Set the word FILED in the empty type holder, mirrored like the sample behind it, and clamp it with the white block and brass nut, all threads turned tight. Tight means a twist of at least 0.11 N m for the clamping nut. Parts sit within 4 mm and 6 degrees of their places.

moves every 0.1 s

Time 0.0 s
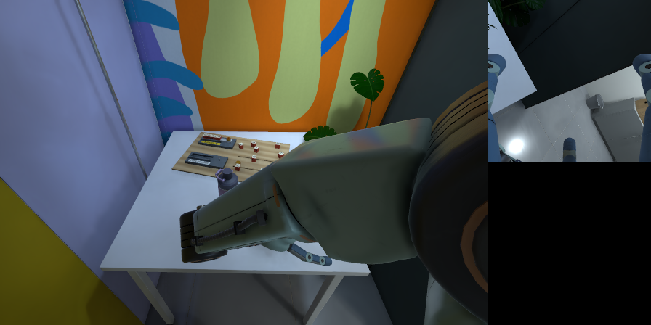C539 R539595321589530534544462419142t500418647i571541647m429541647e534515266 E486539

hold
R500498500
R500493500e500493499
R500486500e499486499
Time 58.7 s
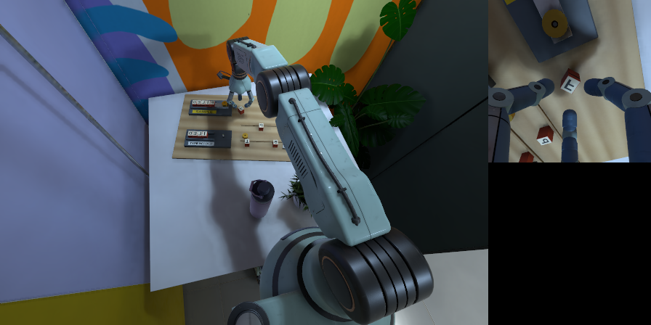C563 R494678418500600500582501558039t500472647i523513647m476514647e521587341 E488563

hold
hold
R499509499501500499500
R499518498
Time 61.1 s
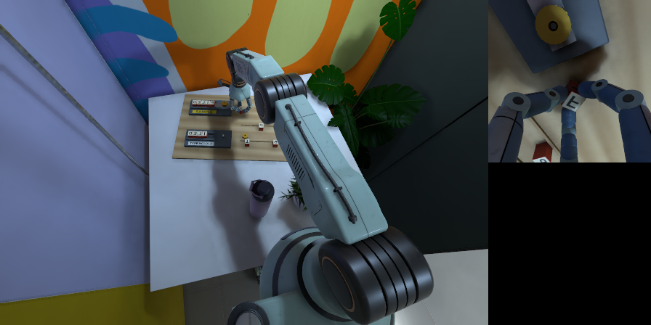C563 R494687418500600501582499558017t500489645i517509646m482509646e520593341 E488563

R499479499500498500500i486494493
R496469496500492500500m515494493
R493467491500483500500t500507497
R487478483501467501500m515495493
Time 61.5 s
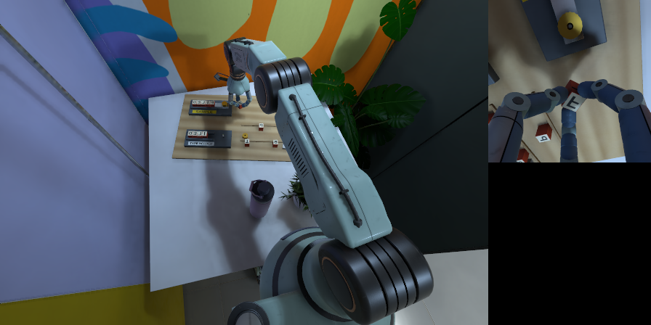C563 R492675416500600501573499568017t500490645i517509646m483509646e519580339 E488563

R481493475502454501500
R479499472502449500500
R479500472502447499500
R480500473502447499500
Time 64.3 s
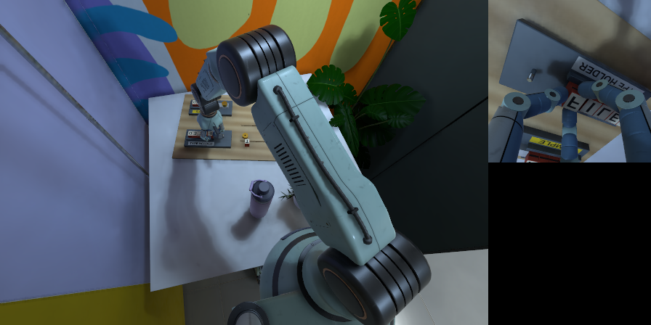C563 R464683379492600505400492503017t500490645i517509646m483510646e504559325 E488563

R499505502495500500500
R497502501t500504498i484496493
R496501500499500500500
R496501500m516496492
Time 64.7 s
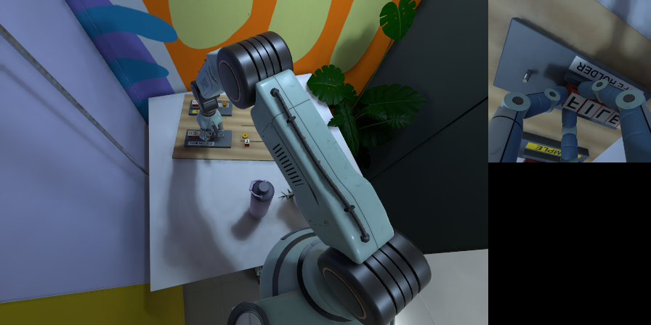C563 R463684380492600502400492504017t500490645i517509646m483509646e503562327 E488563

R497501501
Rm516496493
hold
Rt500504498i483497493
hold
Rt500502499i491499497m508498497
Rt500501500i499500500m501500500
R499500500t500498500i502501500m498501500
Rt500496500i503503500m497503500
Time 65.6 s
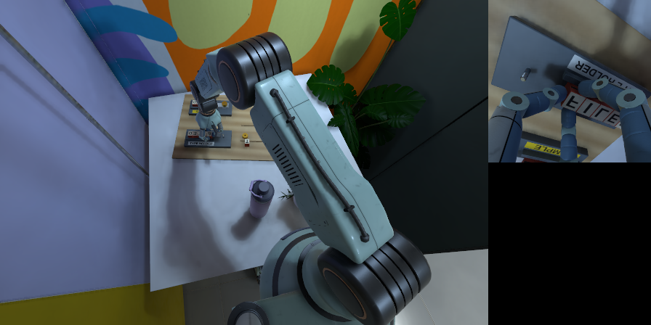C563 R462684380492600502400492504021t500487646i519509646m481509646e503563327 E488563

R499501500t500488500i507505500m493505500
Rt500486500i507506500m493505500
Rt500491501i503503501m497502501
Ri498500501m501500501
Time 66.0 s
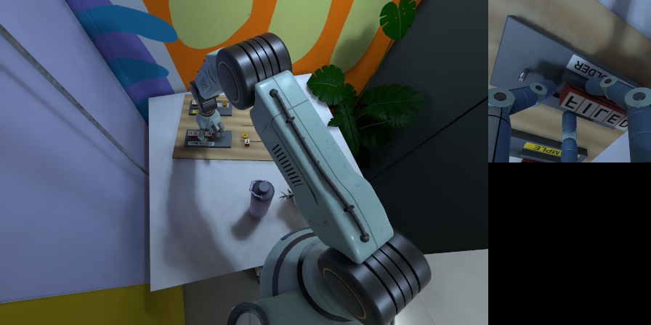C563 R462684380492600502400492504039t500474646i525514646m475514646e503563327 E488563

hold
R500499500i498499500m502499500
R500494500
R501485500
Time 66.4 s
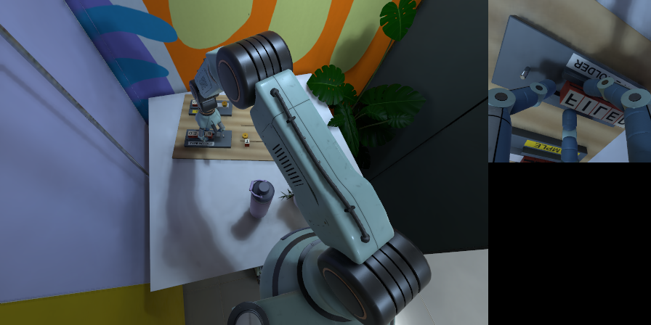C563 R462682380492600502400492504036t500474647i523513647m477513647e503562326 E488563

R512480498
R530482496500501500500
R546489493500502500500
R556495492500503499500
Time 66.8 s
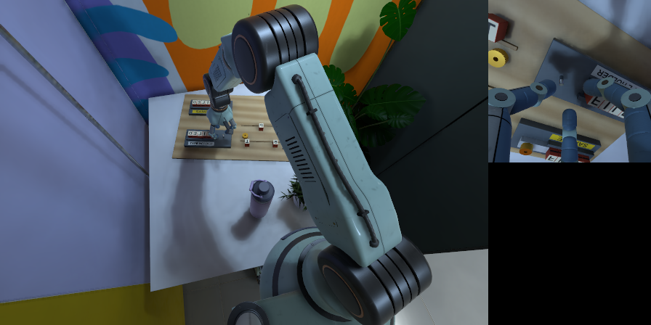C563 R477676378492600503401492506036t500474647i523513647m477513647e510552325 E488563

R560499491500503498500
R560500490500503498500
R561500490500503499500
R561500491499503499500
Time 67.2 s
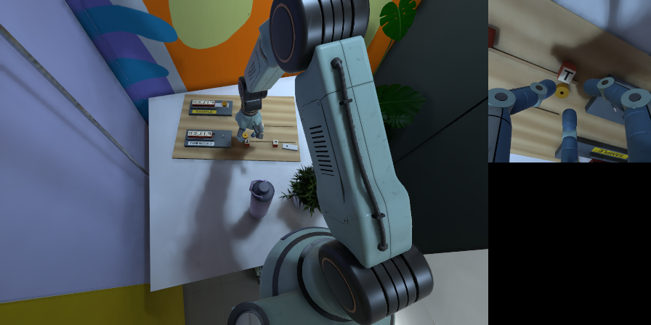C563 R501676374493600504401493510036t500474647i523513647m477513647e523543326 E488563

R560500491499503498500
R561500491500503498500
R561499491501503499500
R561500491500503499500
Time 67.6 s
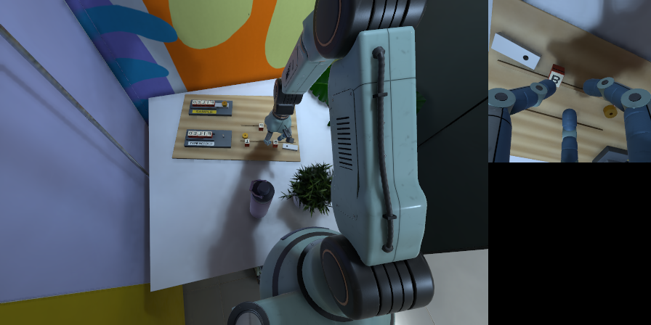C563 R528676371495600504401494514036t500474647i523513647m477513647e538538326 E488563

R558500491500503498500
R552500492500502498500
R539503493500502499500
R524509496
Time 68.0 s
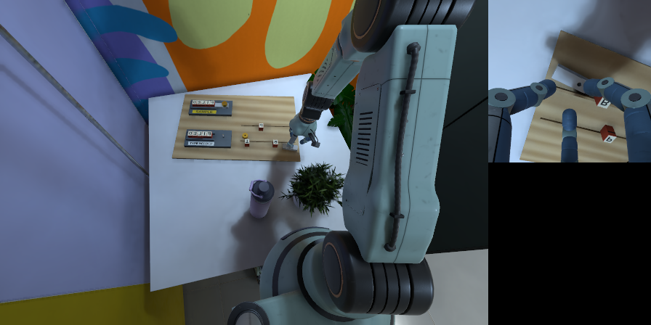C563 R551677367496600505402495518036t500474647i523513647m477513647e550537326 E488563

R511510498
R503505500
hold
hold
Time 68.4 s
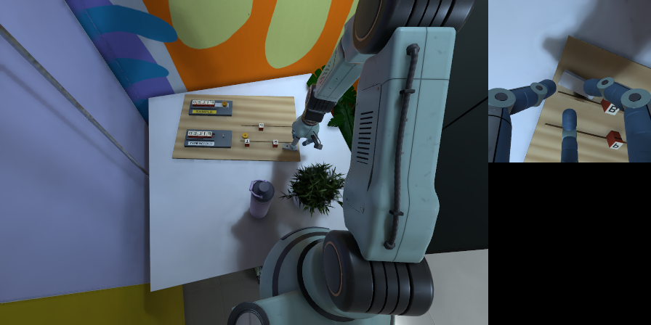C563 R553679367497600504402496518036t500474647i523513647m477513647e552539327 E488563

R500507500500500499500
R501514501
R501520503
R501523502
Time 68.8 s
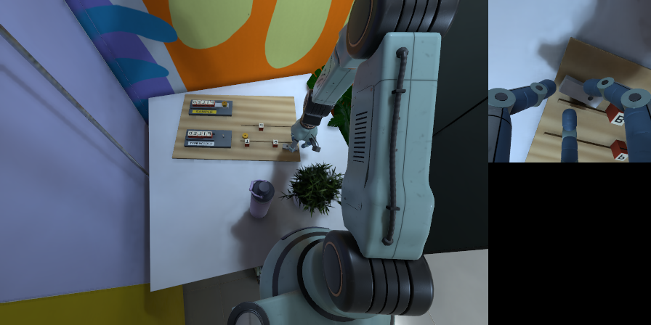C563 R553685368497600504402497518036t500474647i523513647m477513647e552543330 E488563

R500520501
R500514501
R500507500
hold
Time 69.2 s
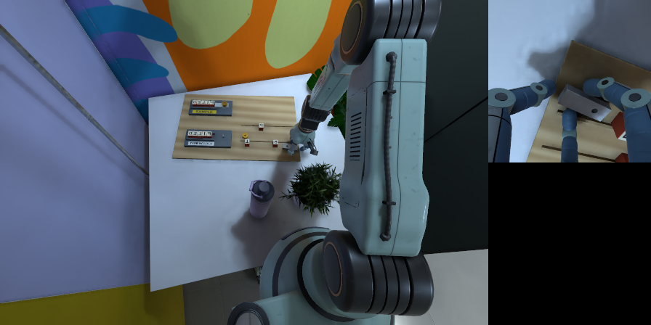C563 R553690368497600504402497518036t500474647i523513647m477513647e552548333 E488563

R500500500
hold
Rt500505500i495497500m505497500
hold
Rt500505500i495497500m505497500
Rt500505500i495497500m505497500
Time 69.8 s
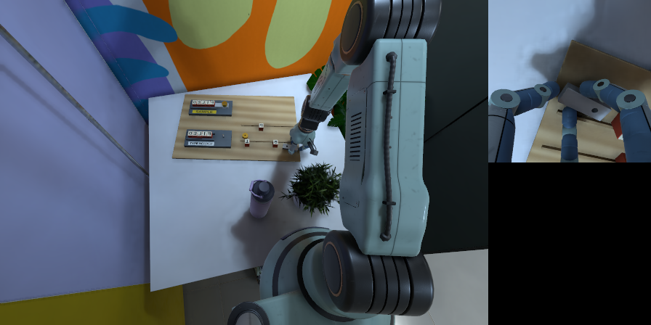C563 R553690368498600504402497518027t500479647i519511647m481511647e552548333 E488563

Rt500505500i499500500m501500500
Rt500505500m501500499
Rt500505500
Rt500503499i492496497m508496497
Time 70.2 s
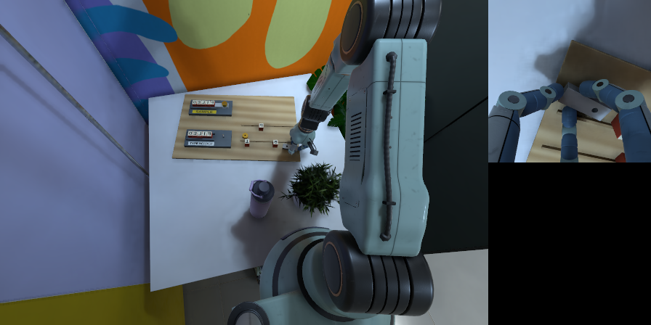C563 R553690368497600504402497518023t500484647i519511647m481510647e552548333 E488563

Rt500505496i486492493m513493494
Rt500508495i482490491m517491492
R500499500
R500491500i484493492m516494493
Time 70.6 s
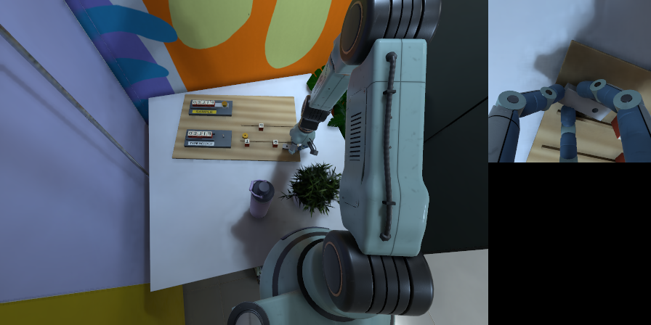C563 R553690368497600504402497518018t500485646i517508646m483508646e552548333 E488563

R499482500
R493473499
R483471497499498500500
R467481495499495499500
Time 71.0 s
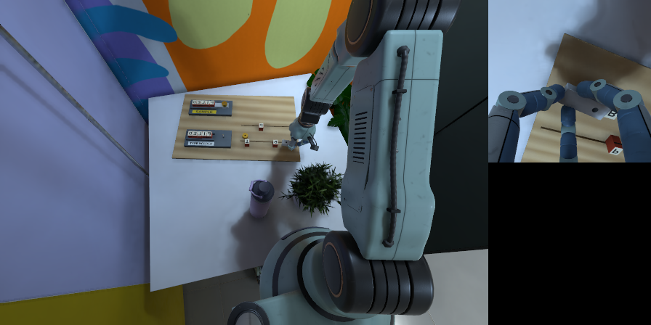C563 R550680367497600504402497517018t500485646i517508646m483508647e550540328 E488563

R452494492500493500500
R445500491500492500500
R448502491500493500500
R461510493500495500500i484494492m516495492
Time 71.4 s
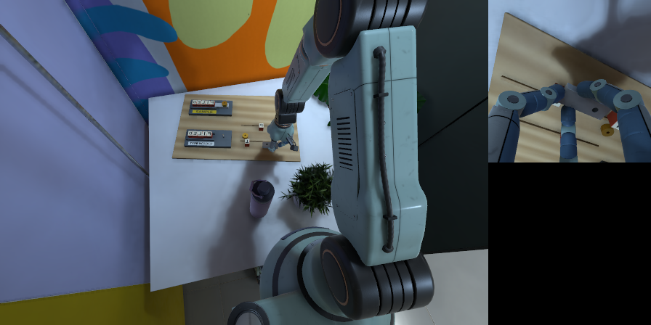C563 R528679364498600504400498506018t500485646i517508646m483508647e536538325 E488563

R477519495500497501500
R489520498500498501500
R497517500
R500510500
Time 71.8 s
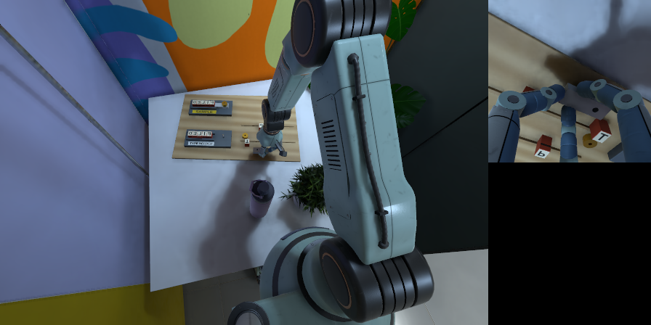C563 R522687362498600504400498503018t500485646i517508646m483508646e531544329 E488563

Ri483495493m516496493
hold
hold
R501502501499499502500
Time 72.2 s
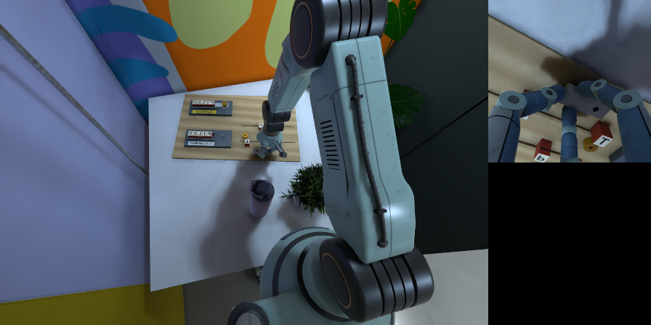C563 R522687362497600504400497503018t500486645i517509647m484509647e531545329 E488563

R501505502498498504500
R501507502498498504500
R501506501498499504500
R500503501499499503500
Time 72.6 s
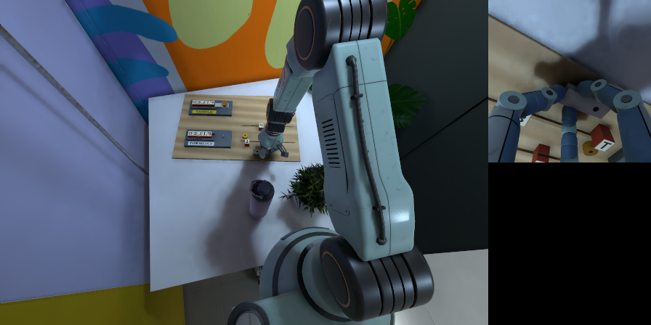C563 R522690363492600501400492501018t500486645i517509647m484509647e534548331 E488563

hold
hold
Rt500506497i482495491m516495493
Rt500505498i486496494m512496495
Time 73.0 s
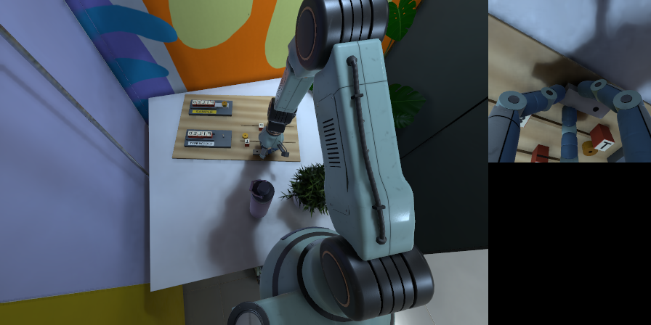C563 R522690363491600501400491500018t500486645i517509647m484509647e534548332 E488563

Rt500502499i495498498m504499498
Rt500499500i501500500m499500500
Rt500497500i503501500m498502500
Rt500495500i504502500m496502500
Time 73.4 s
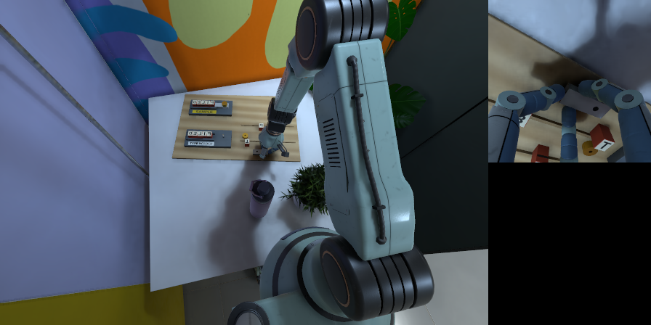C563 R522690363491600501400491500022t500485646i519510647m481510647e534548332 E488563

Rt500489500i507505499m493505499
Rt500491501i504504500m495503500
Rt500494501i502502500m498502500
hold
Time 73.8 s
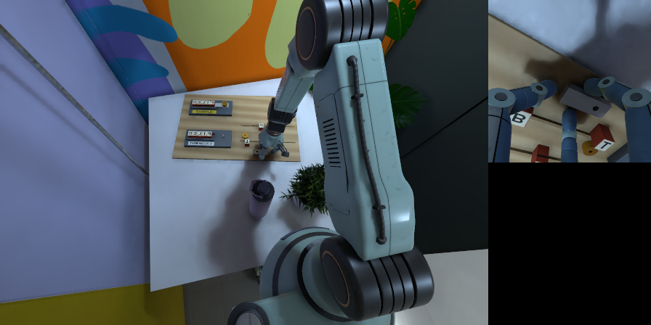C563 R522690363491600501400491500038t500474646i524514647m476514647e534548332 E488563

hold
R500498500t500499500
R500489500
R500480500500502500500
R498474500499514499500
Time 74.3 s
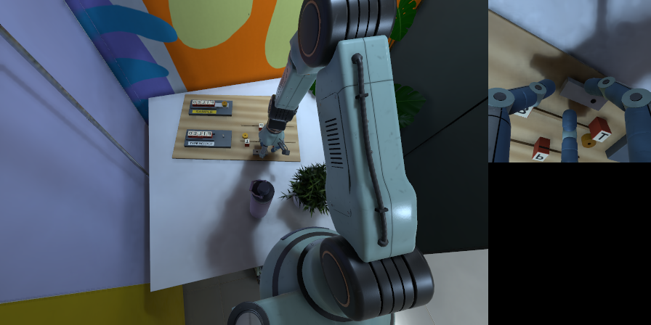C563 R522686363491600501400491501038t500473646i524513647m477514647e534544329 E488563

R496475500497528499500
R495485500496541499500
R495495500496549499500
R494499501496551498500
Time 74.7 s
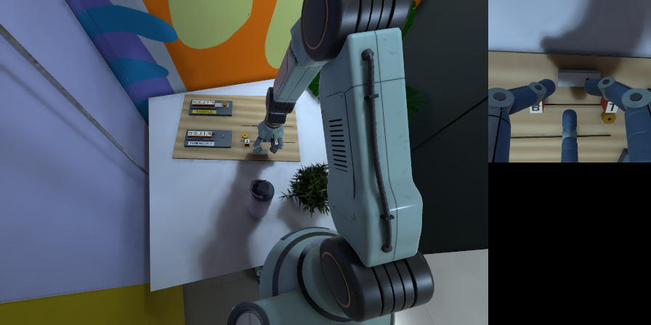C563 R520679363492600501417493555038t500473646i524513647m477514647e533539326 E488563

R494500501496552498500
R494501500497553499500
R494500500497552499500
R494500500497552498500
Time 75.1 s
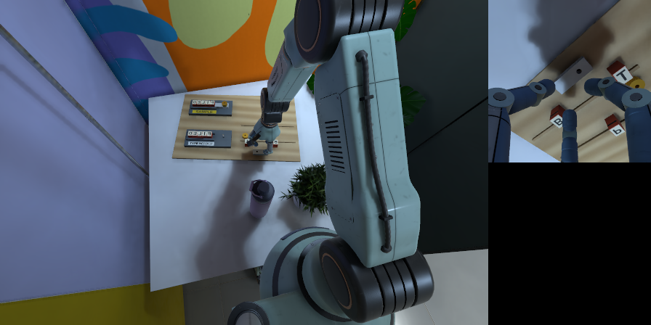C563 R518679363494600501470498595038t500473646i524513647m477514647e531539325 E488563

R495500500498552498500
R495500500499552498500
R494500500499552498500
R494500500499552499500
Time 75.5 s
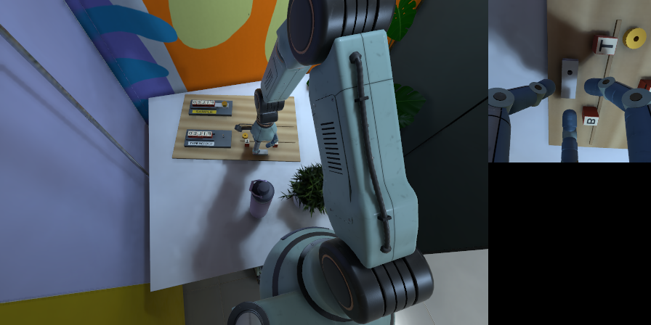C563 R515679363497600500554501584038t500473646i524513647m477514647e528540325 E488563

R494500500499553499500
R494500500499552498500
R495500500499548498500
R496500500500539499500
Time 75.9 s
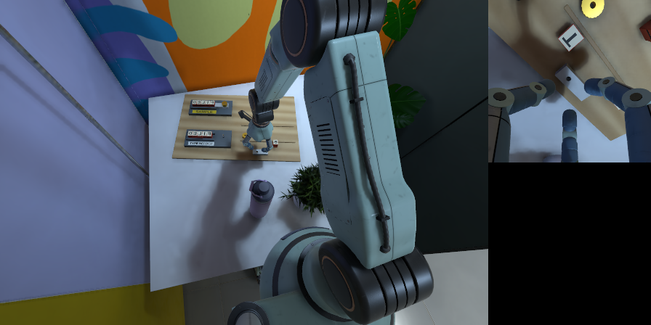C563 R513679363499600500597501523038t500473646i524513647m477514647e527540325 E488563

R497500500500528499500
R498500500500514499500
R499500500500504500500
R500500500
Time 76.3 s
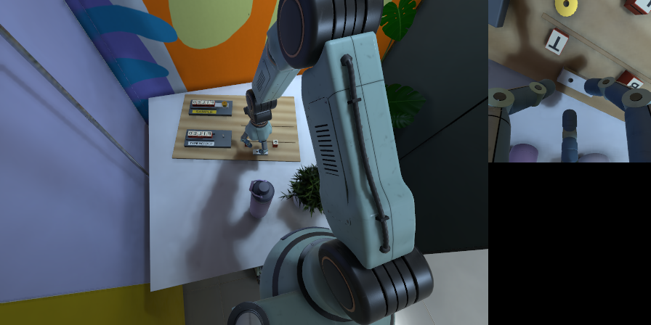C563 R512679363500600500600500497038t500473646i524513647m477514647e526540325 E488563

hold
R500501500
R500507500
R500515500500499500500
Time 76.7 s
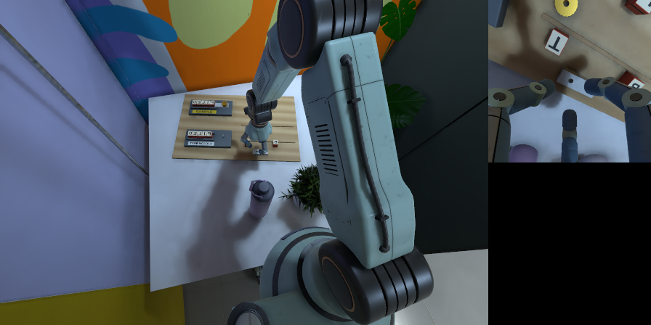C563 R512680363500600500600500497038t500473646i524513647m477514647e526541325 E488563

R499521500501498500500
R499523500501498500500
R499520500
R500515500
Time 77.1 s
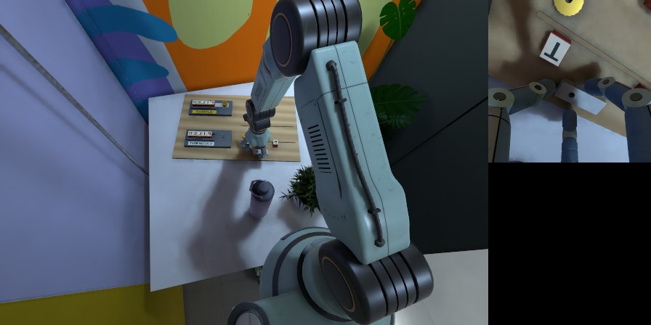C563 R511689363500600500600500499038t500473646i524513647m477514647e524548329 E488563

R500507500
hold
hold
Rt500505500i495497500m505497500
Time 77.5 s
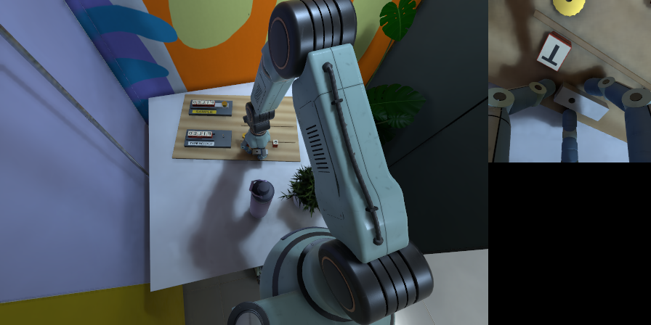C563 R511691363500600501600500499038t500473646i524513647m477513647e524550330 E488563

hold
Rt500505500i494497499m505497500
R500501500t500505500i494497499m505497500
Rt500505500i495497500m505497500
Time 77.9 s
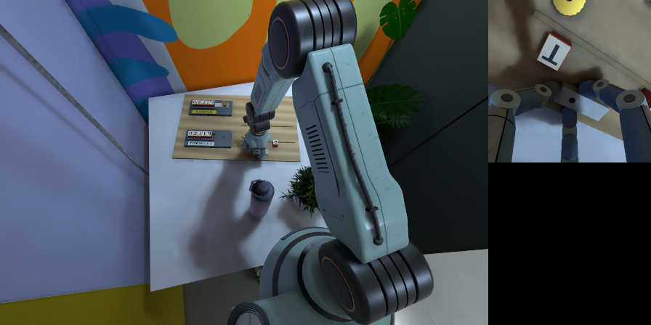C563 R511691363500600501600500499026t500479647i518510647m481511647e524550330 E488563

Rt500501499i498499499m503498498
Rt500504497i493496496m508495495
Rt500508496i488493493m513493493
R500498500t500510496i486493493m514493493
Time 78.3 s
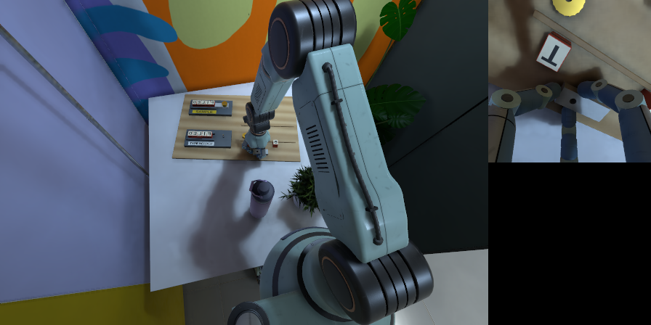C563 R511691363500600501600500499022t500481646i517509646m483509646e524550330 E488563

R500490500
R500480500
R499470501500497500500t500507497m514494494
R497464502499491500500
